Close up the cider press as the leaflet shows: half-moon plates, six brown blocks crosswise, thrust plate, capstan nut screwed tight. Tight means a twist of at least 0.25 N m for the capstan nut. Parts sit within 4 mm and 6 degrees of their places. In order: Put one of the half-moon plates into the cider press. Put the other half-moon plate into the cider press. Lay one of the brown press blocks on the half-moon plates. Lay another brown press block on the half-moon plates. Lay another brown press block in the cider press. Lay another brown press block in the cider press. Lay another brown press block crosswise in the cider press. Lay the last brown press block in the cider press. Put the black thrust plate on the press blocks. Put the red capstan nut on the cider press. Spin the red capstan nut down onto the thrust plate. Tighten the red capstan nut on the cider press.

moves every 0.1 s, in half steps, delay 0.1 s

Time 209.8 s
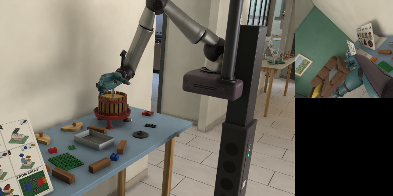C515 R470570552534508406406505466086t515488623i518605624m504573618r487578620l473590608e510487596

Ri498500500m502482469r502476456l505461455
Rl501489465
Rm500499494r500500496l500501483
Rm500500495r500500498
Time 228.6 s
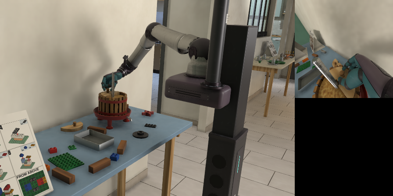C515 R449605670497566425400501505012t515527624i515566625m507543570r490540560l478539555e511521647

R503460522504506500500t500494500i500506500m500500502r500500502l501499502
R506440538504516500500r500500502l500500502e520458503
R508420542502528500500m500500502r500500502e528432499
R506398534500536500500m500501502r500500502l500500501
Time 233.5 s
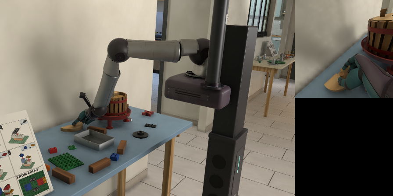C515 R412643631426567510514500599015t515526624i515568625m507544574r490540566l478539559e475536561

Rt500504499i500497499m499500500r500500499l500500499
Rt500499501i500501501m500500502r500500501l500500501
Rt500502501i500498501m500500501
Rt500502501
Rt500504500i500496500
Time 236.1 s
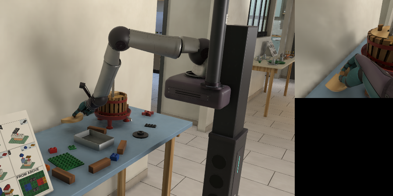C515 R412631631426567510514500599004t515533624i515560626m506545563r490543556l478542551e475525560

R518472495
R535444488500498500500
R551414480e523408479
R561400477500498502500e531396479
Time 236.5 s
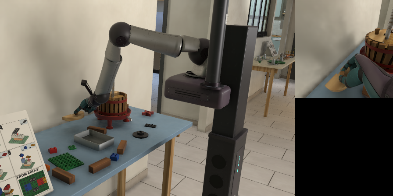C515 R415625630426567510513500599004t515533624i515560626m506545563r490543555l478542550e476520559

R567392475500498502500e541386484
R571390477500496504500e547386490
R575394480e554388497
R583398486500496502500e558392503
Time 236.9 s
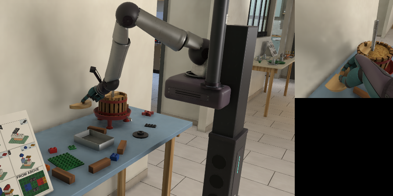C515 R426607626425566508511500599004t515533624i515560626m506545563r490543555l478542550e482501556

R592410494498496500500
R602424507498496498500
R611450523498496496500
R616472542498498494500
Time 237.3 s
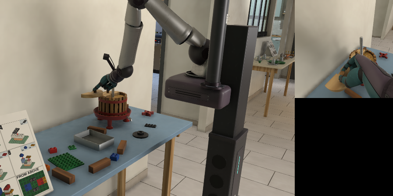C515 R442593625425566506509501600004t515533624i515560626m506545563r490543555l478542550e493483559

R611488561498498492500
R600494579498496492500e514478591
R588498594498496492500e511486601
R573500606498496494500e509494607
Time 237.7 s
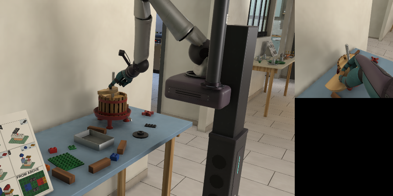C515 R460590636429570505508501600004t515533624i515560626m506545563r490543555l478542550e497475571

R551508607498498496500
R531520600
R507530572498500498500
R490532546
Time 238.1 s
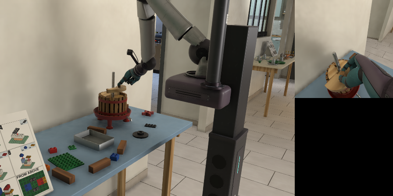C515 R467592651430572503506502600004t515533624i515560626m506545563r490543555l478542550e498476589

R485524521
hold
hold
hold
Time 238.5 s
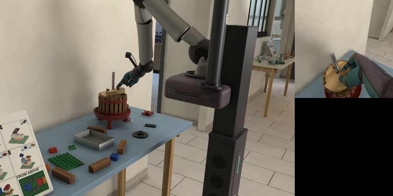C515 R465597657431572502506503600004t515533624i515560626m506545563r490543555l478542550e495481594

hold
R502498502502500496500
R498500504502502492500
R496502508503502486500
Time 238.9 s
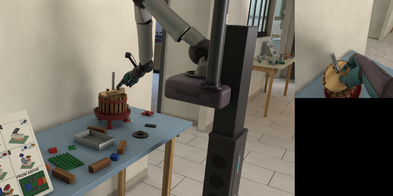C515 R465597658432573503507502600004t515533624i515560626m506545563r490543555l478542550e495481594

R496506506503502486500
R498508506
R502508502500502496500
R502508500
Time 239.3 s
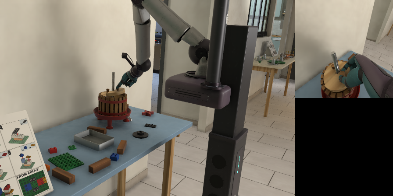C515 R465598659437577505508500600004t515533624i515560626m506545563r490543555l478542550e494481591

R500508498500506500500
R498506496498512502500
R498504498496512504500
R502504500492510506500
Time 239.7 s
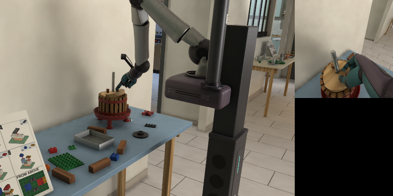C515 R464600658437577507512501599004t515533624i515560626m506545563r490543555l478542550e492483590

R506506504490504508500
R508508506488502507500
R508508506492498508500
R506506504500496508500
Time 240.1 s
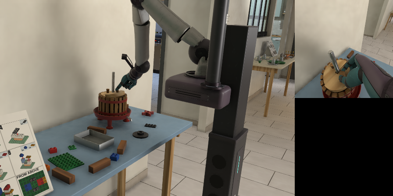C515 R464601659434575504515507599004t515533624i515560626m506545563r490543555l478542550e493482593

R506506500506494508500
R506508498510494510500e480530505
R508508496509494512500
R508510496511496513500
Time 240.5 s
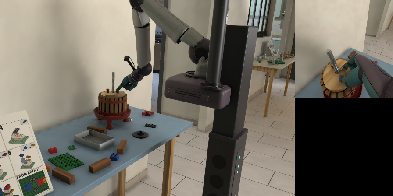C515 R465602659430571504511505599004t515533624i515560626m506545563r490543555l478542550e492485596

R508510496509498512500
R508510496508500510500
R508510498506500508500
R506510498
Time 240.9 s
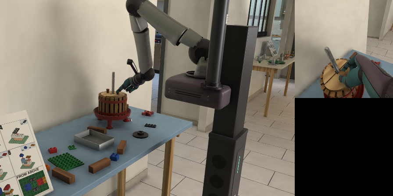C515 R465604658426566507510501600004t515533624i515560626m506545563r490543555l478542550e489491597

R504508500
hold
hold
Rt501509498i501491497
R502500500500500502500t500503499i500497499
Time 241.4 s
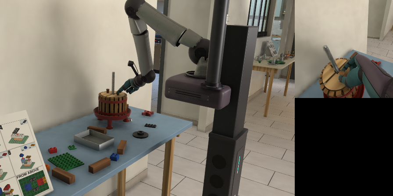C515 R466605658425565507510500600005t515533624i516560625m506545563r490543555l478542550e487493598

R502500500500500504500t500499500i500501500
Rt500497500i500503500
R502500498500500504500t500495500i500505500
R502500498t500494500i500507500m500499505r500498504l500498504
Rt500496500i499504500m500499504l500499503
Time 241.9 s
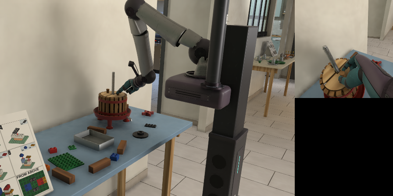C515 R466605658423564507510500600009t515530624i516563625m506545563r490543555l478542550e487494599

Rt500499500m500499508r500498507l501498506
Rm500500504r500500504l501499503
Rm500501504r500500502
R506492500500500498500m500500502r500500502l500500502
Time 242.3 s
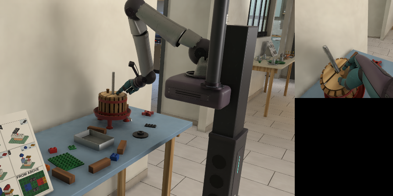C515 R466605658423563507510500600014t515526624i515568626m507543570r490541562l478539556e487494599

R510480500500500496500m500500502
R522462495498502496500t500490500i500510500m500500502r500500502
R539444486m500500502r500500502l501500502
R534436464500506498500m500500502e532434455
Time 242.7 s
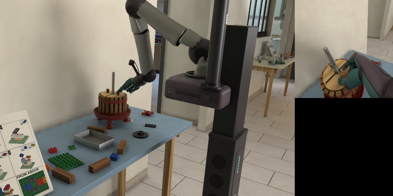C515 R466604658424564507510500600014t515526624i515568626m507543572r490541564l478539558e489491598

R509438432500508498500e530434419
R479444405500508500500r500499501e527438387
R457452392500510500500
R449456389500510500500
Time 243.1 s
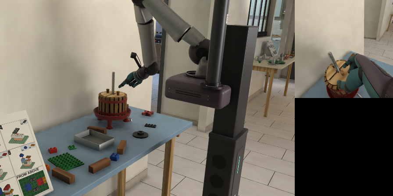C515 R469592649425566510514500599029t515517624i515578626m507544574r490541566l479539559e494479587

R447458389500510500500
R447458389500510500500
R447458389500512500500
R445458389500512500500
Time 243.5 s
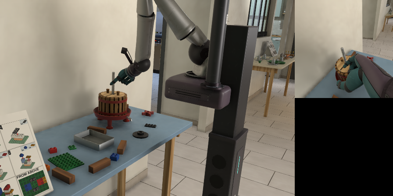C515 R460585630426566515520500598029t515516624i515578626m507544574r490540566l479539560e502472565

R445460387500512500500
R445460389498512500500
R447460389498512500500
R447460389498510498500
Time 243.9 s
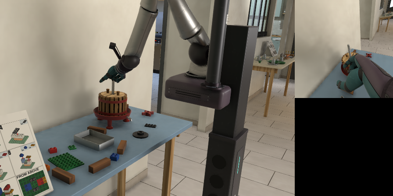C515 R450578611427566520526499597029t515516624i515578626m507544574r490540566l479539560e512468548

R449460389498510498500
R449462391498510498500e515496487
R451462398e507502482
R462472418500506498500
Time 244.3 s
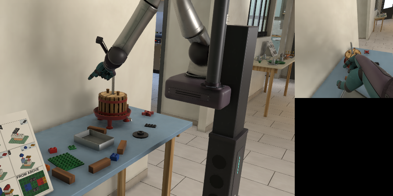C515 R442572594429566523531500595029t515516624i515578626m507544574r490540566l479539560e517465546

R478482451
R493492482500502500500
hold
hold
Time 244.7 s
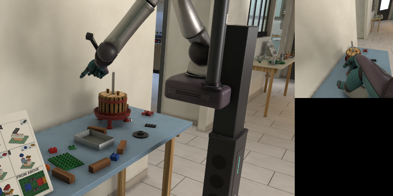C515 R436568581431567526535500594029t515516624i515578626m507544574r490540566l479539560e517466544

hold
R504506502e500508500
R504518502e500520500
R504534502e500536500
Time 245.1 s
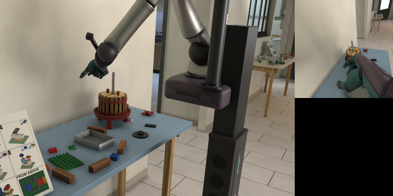C515 R436568581430567526535500594029t515516624i515578626m507544574r490540566l479539560e517466544

R502548500e498548498
R502560500e492558496
R502560500e494558496
R502558500e496556498
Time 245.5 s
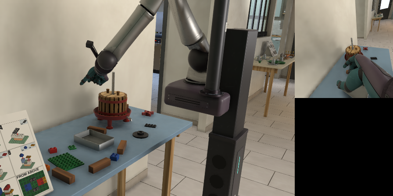C515 R436577581430567526535500594029t515516624i515578626m507544574r490540566l479539560e517473544

R502554502e498554498
R504548502e500552500
R504548502e502550500
R504550500e500552500
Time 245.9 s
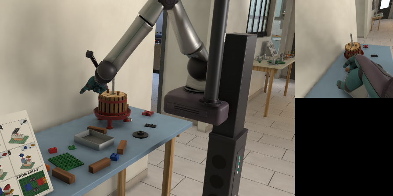C515 R436586581430567526535500594029t515516624i515578626m507544574r490540566l479539560e516483543

R502550500e500552500
R502550500e500552500
R502550500e500552500
R502550500e500552500
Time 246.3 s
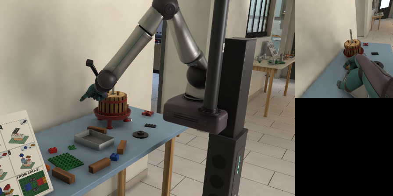C515 R436595581430567526535500594029t515516624i515578626m507544574r490540566l479539560e517492543

R502546500e502550500
R502538502e508546504
R504522502e508530504
R504510502
